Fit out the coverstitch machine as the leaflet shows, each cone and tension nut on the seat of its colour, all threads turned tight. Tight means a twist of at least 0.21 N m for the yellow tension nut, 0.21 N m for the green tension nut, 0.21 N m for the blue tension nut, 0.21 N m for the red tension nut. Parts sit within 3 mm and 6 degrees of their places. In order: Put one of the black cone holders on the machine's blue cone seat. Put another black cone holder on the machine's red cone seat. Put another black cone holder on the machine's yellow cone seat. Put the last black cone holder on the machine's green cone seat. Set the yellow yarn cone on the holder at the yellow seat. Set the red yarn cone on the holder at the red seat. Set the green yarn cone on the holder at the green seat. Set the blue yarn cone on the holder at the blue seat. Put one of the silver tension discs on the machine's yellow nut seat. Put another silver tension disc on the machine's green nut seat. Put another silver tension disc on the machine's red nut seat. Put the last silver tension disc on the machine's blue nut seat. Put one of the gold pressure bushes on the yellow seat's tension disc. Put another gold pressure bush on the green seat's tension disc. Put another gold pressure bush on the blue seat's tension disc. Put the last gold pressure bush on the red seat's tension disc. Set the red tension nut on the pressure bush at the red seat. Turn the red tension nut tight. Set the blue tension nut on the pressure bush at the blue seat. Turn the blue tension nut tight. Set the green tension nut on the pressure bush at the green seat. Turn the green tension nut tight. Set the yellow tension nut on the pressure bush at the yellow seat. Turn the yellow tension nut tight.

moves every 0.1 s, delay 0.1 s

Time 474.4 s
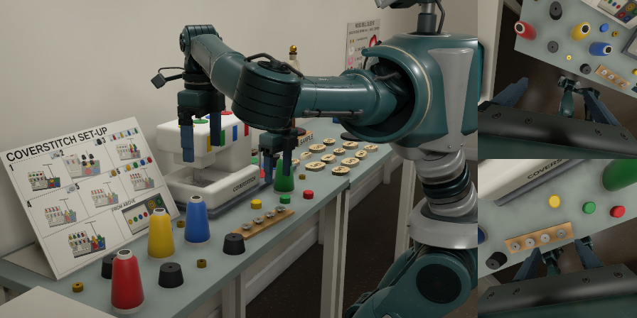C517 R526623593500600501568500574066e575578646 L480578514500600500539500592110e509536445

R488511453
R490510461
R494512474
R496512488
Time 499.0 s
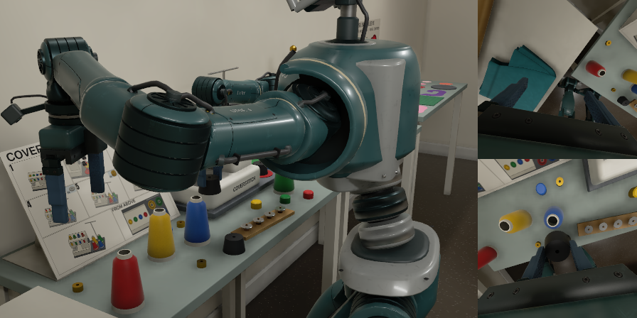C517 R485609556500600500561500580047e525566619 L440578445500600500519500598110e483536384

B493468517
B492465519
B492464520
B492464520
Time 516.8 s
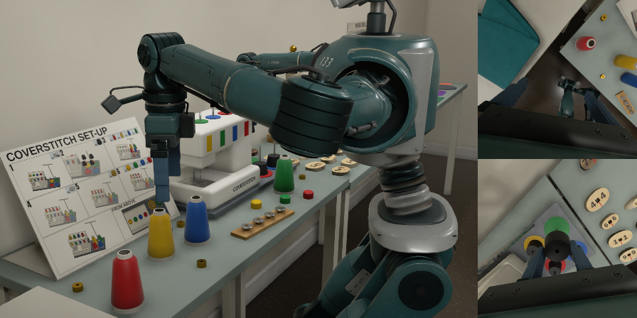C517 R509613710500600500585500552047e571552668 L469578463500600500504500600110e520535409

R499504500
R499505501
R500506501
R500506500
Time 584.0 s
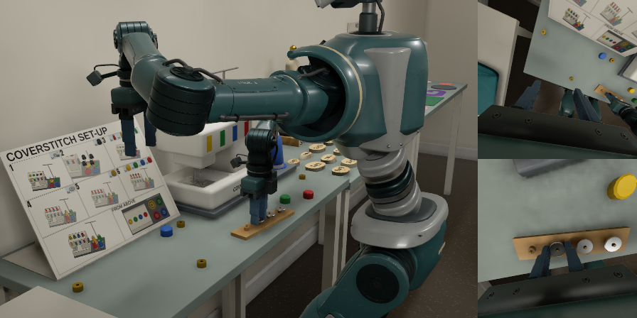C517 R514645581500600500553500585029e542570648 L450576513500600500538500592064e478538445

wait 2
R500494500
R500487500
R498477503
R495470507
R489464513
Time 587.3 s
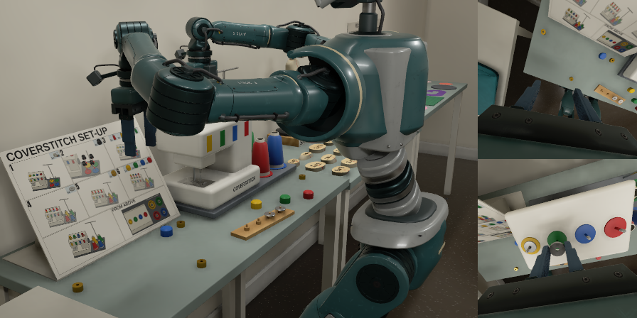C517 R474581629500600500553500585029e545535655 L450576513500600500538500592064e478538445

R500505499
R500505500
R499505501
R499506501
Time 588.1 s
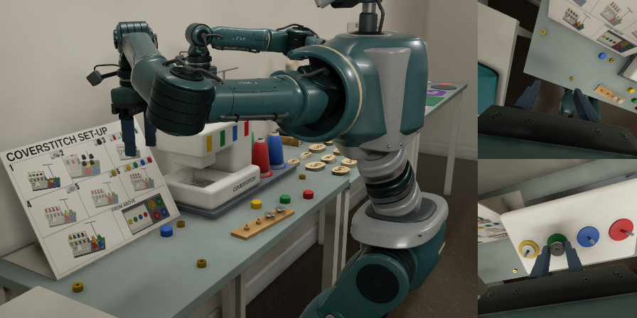C517 R474585629500600500553500585029e545537655 L450576513500600500538500592064e478538445

hold
hold
R500504500
R500508500
R500511500
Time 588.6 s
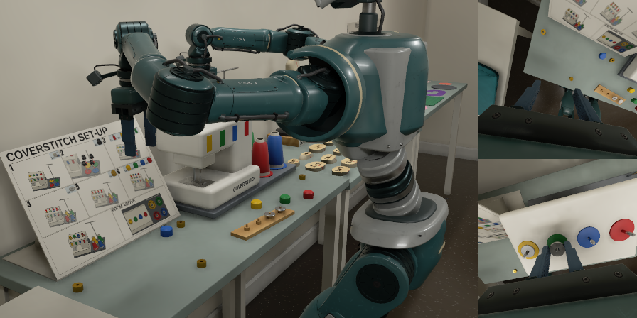C517 R474586629500600500553500585029e545538655 L450576513500600500538500592064e478538445

R500509500500500500510
R500506500500500500509
hold
hold
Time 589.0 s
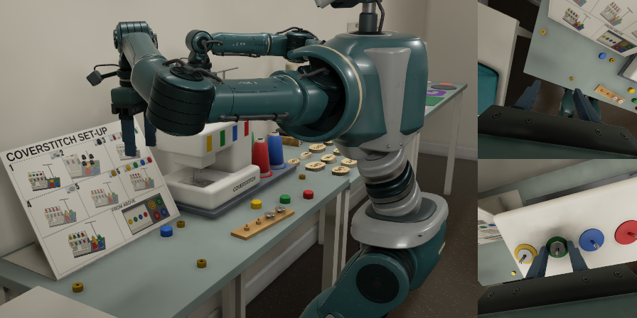C517 R474589629500600500553500585038e545539655 L450576513500600500538500592064e478538445

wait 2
R501494500
R503487498
R514480493
R528479486
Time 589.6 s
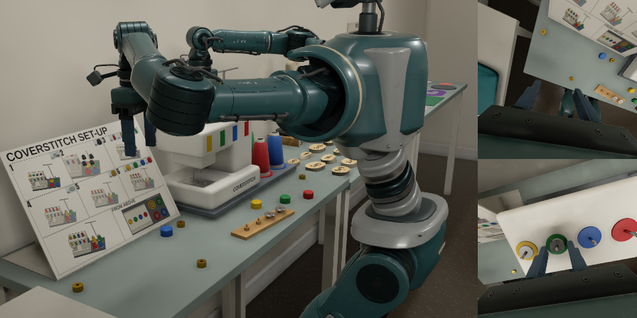C517 R476585628500600500553500585038e546537656 L450576513500600500538500592064e478538445

R539485481
R544496478
R542514479
R537531481e517512512
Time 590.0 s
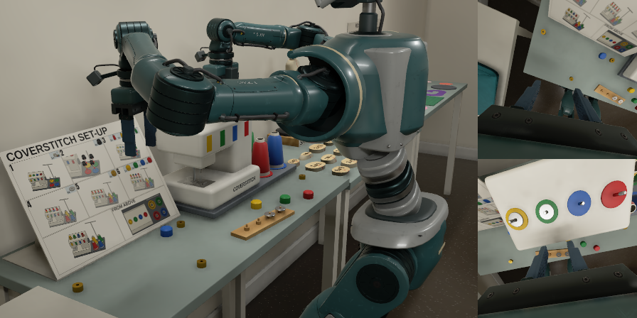C517 R491581621499600500553500585038e553536661 L450576513500600500538500592064e478538445

R533543483e514517510
R530546484e510519507
R529546485
R529546485
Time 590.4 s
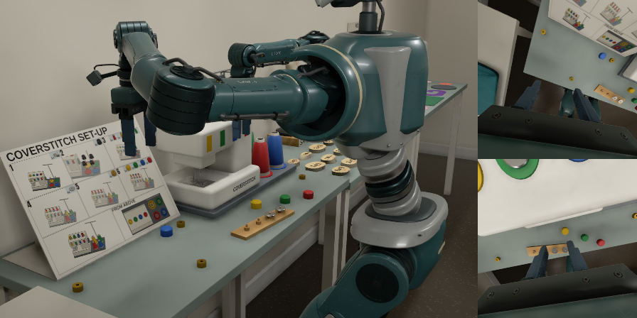C517 R506601613500600500553500585038e560544666 L450576513500600500538500592064e478537445

R529546485
R529545485
R530546485
R529544486
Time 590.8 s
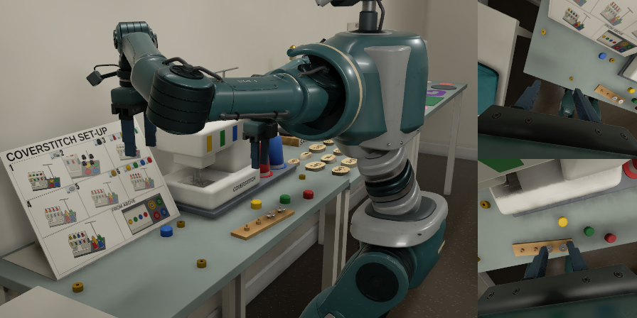C517 R517618607500600500553500585038e562552667 L450576513500600500538500592064e478537445

R527543486
R524538487
R518528491
R511517495
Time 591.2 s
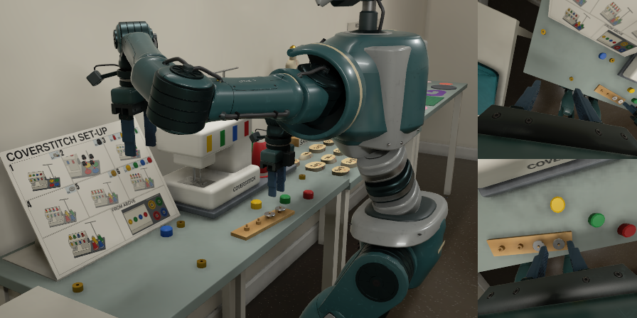C517 R529636601500600500553500585038e565565665 L450576513500600500538500592064e478537445

R505508498
hold
hold
hold
R499503500e497499500
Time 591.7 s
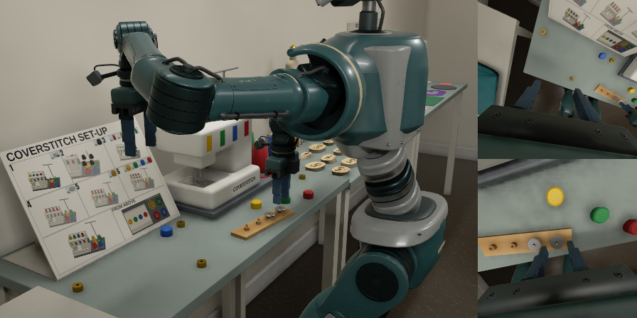C517 R531639600500600500553500585038e565566665 L450576513500600500538500592064e478537445

R499507500
R499512500
R500515500
R500514500
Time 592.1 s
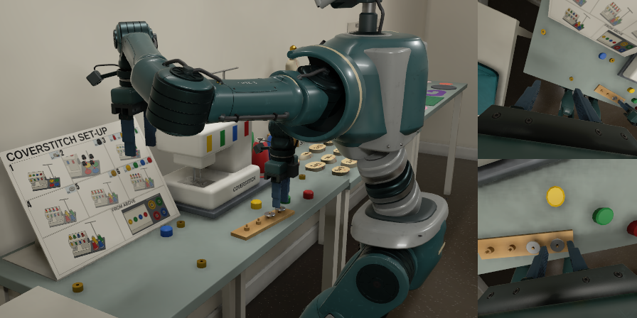C517 R530643600500600500553500585038e565568664 L450576513500600500538500592064e478538445

R500509500
R500504500
hold
hold
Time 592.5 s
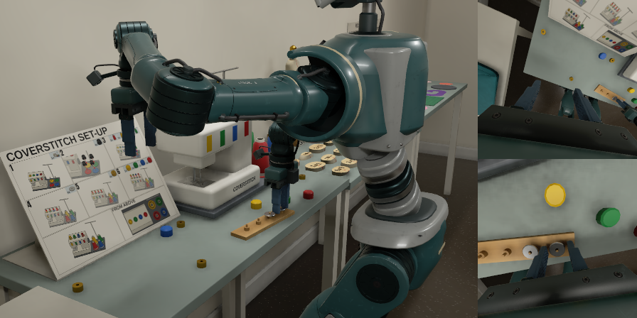C517 R530646600500600500553500585038e565569664 L450576513500600500538500592064e478538445

R500500500500500500492
hold
R500500500500500500492
R500500500500500500492
hold
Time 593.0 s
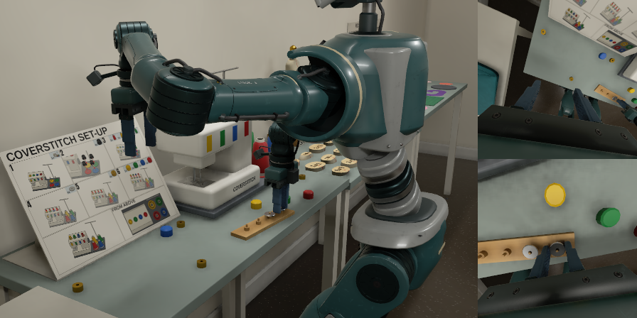C517 R530646600500600500553500585029e565569664 L450576513500600500538500592064e478538445

R500500500500500500492
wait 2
R500494500
R499487500
R497477503
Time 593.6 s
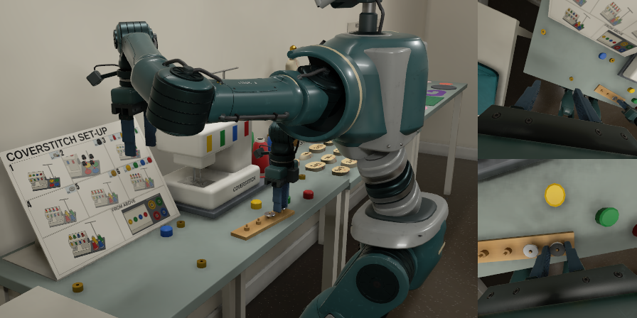C517 R530644600500600500553500585029e565569664 L450576513500600500538500592064e478538445

R494470508
R489463516
R485459523
R483457526
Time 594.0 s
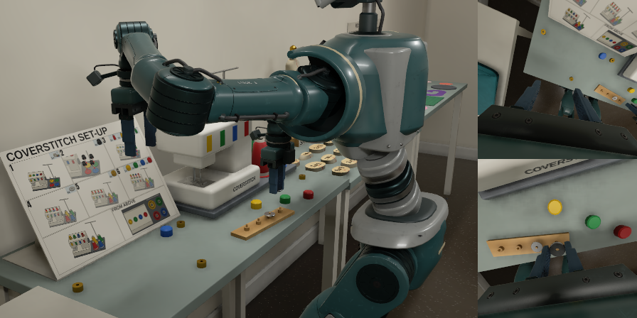C517 R526628607500600500553500585029e568558668 L450576513500600500538500592064e478538445

R482457526
R482457526
R482457527
R482457526
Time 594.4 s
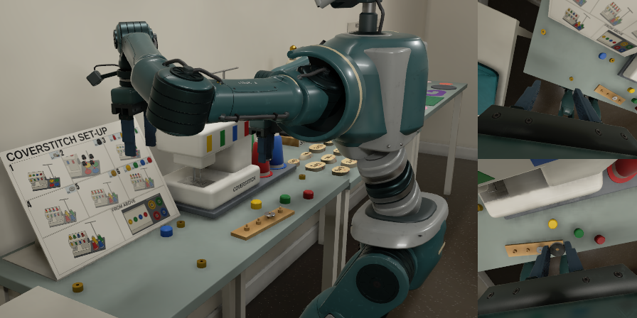C517 R518610618500600500553500585029e572548670 L450576513500600500538500592064e478538445

R482457526e503477500
R482456527
R482456527
R482458526
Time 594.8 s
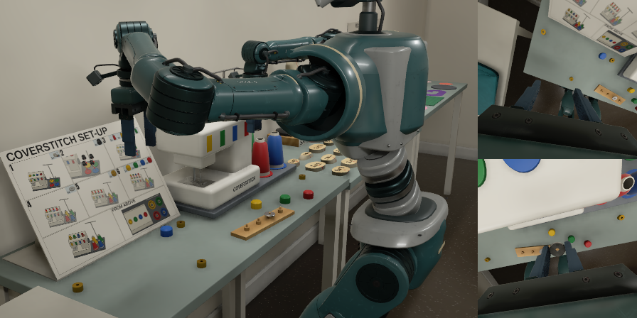C517 R511591629500600499553501585029e574539671 L450576513500600500538500592064e478538445

R481458527
R479463530
R476470534
R473481540
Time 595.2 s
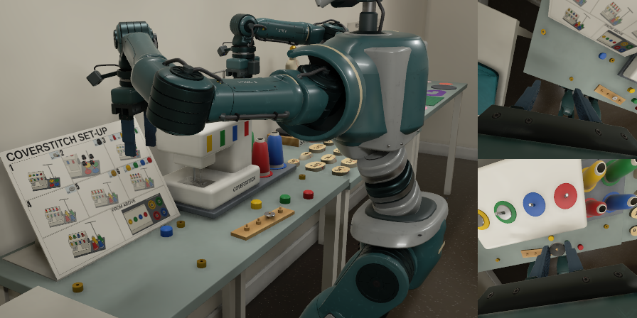C517 R502576642500600499553501585029e571534669 L450576513500600500538500592064e478538445

R472492541
R477505534
R484515524
R491518513
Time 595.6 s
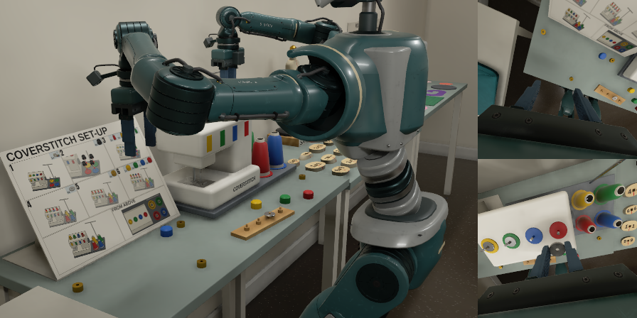C517 R492576656500600499553501585029e566534667 L450576513500600500538500592064e478538445

R496516505
R499509500
hold
R500500500
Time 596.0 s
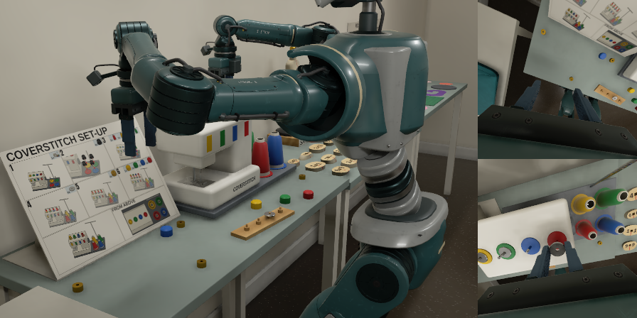C517 R491580657500600500553500585029e565536667 L450576513500600500538500592064e478538445

hold
R500501500
R501502499e501497500
R501504498
R501504498
R500505500
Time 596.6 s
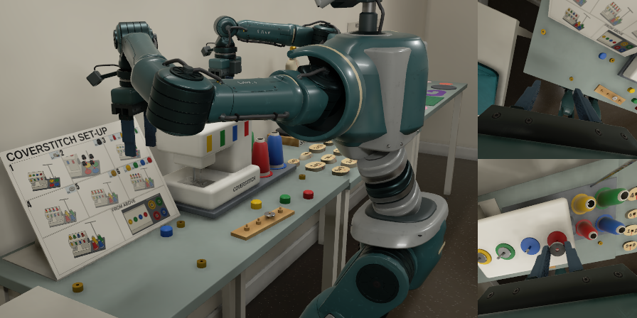C517 R491582657500600500553500585029e566536668 L450576513500600500538500592064e478538445

R499506501
R499506501
R499505500
R500504500
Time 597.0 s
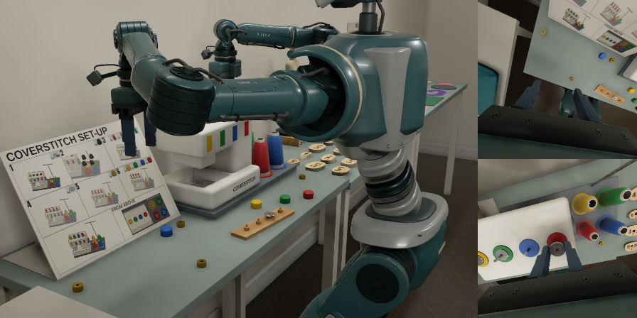C517 R491584657500600500553500585029e566537668 L450576513500600500538500592064e478538445

R500503500
hold
hold
hold
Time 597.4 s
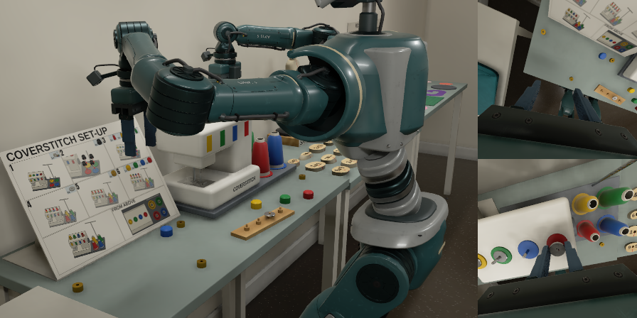C517 R491585657500600500553500585029e566537668 L450576513500600500538500592064e478538445

R500505500
R500509500
R501511500
R500510500500500500510
R500506500500500500509
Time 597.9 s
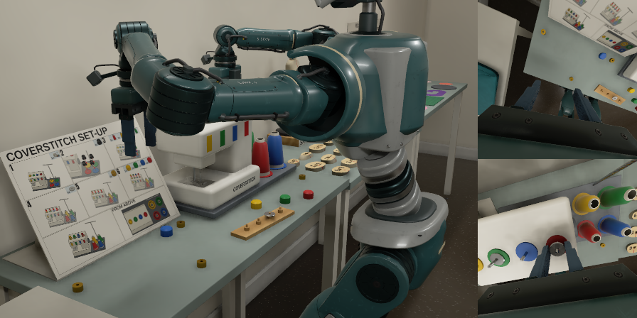C517 R491588657500600500553500585030e566539668 L450576513500600500538500592064e478538445

hold
hold
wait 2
R500495500
R502488499
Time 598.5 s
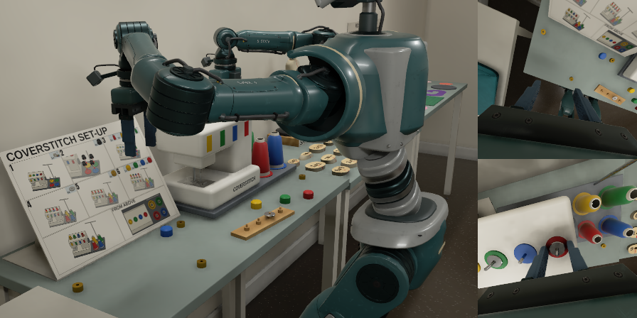C517 R491589657500600500553500585037e566539668 L450576513500600500538500592064e478538445

R511480493
R521476486
R528482475
R530492466
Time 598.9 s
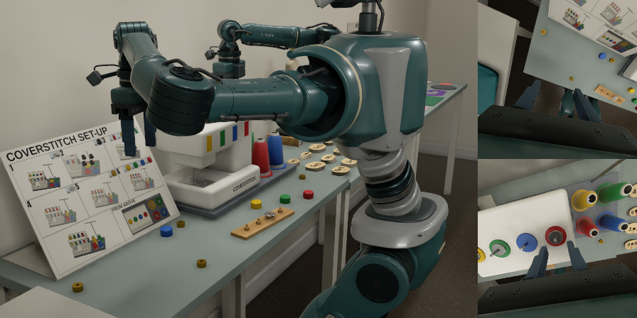C517 R497581653499600500553500585038e571536670 L450576513500600500538500592064e478538445

R525506459
R519516456e502503501
R516523454e495504499
R516524454e490505497
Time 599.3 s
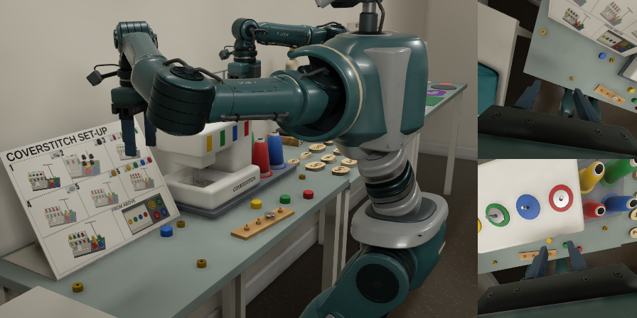C517 R507584636500600500553500585038e573537670 L450576513500600500538500592064e478538445

R516524454
R515524455
R515524454
R515524455
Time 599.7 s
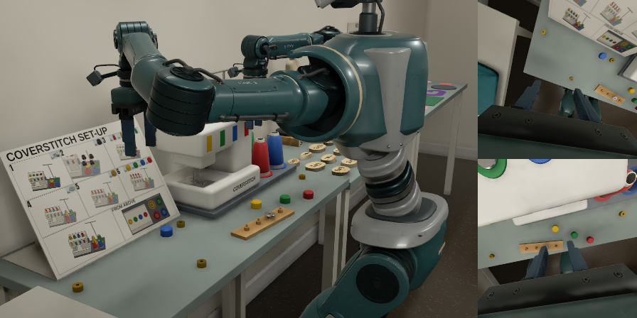C517 R514594616500600500553500585038e566540668 L450576513500600500538500592064e478538445

R515527458
R514532460
R512538466
R509542472e478522486
